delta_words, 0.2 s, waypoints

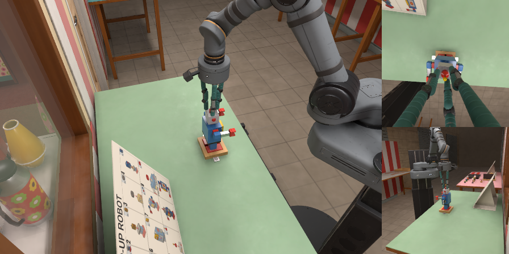R 58 666 761, -1 100 0, -89 0 46, 30. Base. Camera 881, -2 71 71, 100 3 0

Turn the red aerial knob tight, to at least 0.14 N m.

R right 0 ccw 20
